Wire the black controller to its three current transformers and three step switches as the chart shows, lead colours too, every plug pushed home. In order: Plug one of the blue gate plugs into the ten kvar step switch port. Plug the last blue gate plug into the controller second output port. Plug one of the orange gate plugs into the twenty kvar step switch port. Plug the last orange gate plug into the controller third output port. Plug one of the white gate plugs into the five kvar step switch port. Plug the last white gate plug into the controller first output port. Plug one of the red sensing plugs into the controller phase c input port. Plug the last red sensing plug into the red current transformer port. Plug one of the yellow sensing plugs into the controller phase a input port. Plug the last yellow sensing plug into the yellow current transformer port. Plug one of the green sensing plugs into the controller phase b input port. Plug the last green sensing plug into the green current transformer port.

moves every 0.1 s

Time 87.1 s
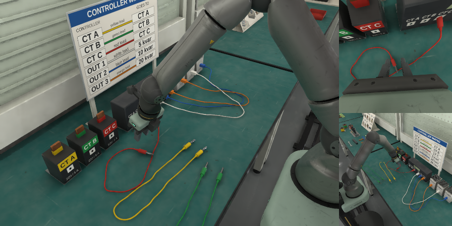C539 R478655413476594522568500573030e553533397

R500497498504528503500
R499498497505528503500
R499498498505528502500
R500499498504528501500
R500501498505527501500
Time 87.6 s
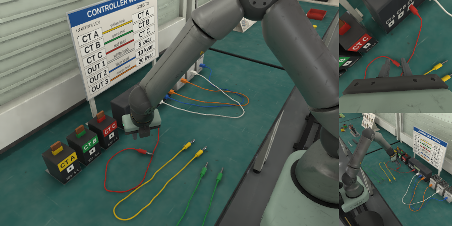C539 R478654412488591539596500527030e545533383

R500503499505527501500
R500504499505527500500
R500506500504525499500
R500510500503520499500
R501513502503515500500
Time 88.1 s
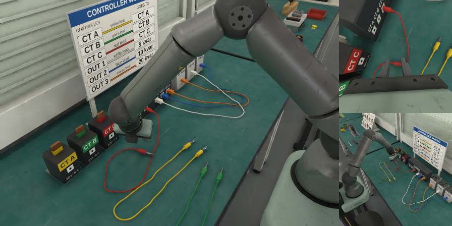C539 R478657411510588547598500480030e535541378

R501511502502509500500
R500507501501504500500
R500504501
hold
hold
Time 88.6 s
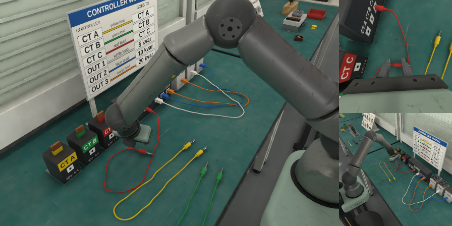C539 R478661412514587548596501472030e532545378

hold
R500500500498505500509
R501500499497511501500
R501501498495516502500
R501500497494521503500
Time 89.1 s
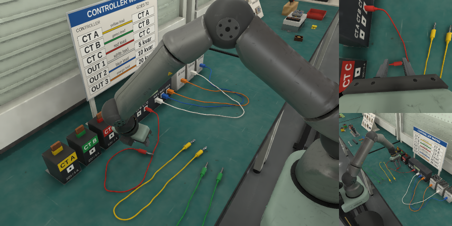C539 R478661411520589540589501454039e532546380

R500500498494525504500
R500501497495527504500
R501501498495528504500e500507516
R501501498496528504500
R501501498497528503500
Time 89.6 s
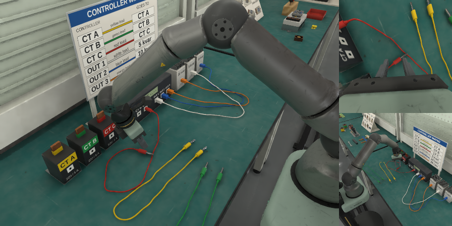C539 R479661410529594519553501415039e532549387

R500501497498527502500
R500502498499525502500
R500502498500523502500
R500502498500518501500
R500502500499514500500
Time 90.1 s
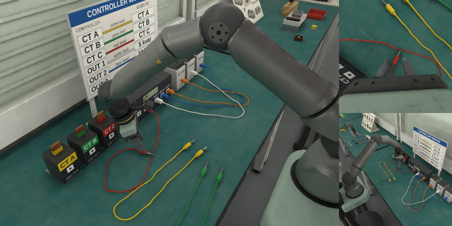C539 R478662409531595505513500401039e531552389

R500501500499508500500
R500501500500504500500
hold
hold
hold
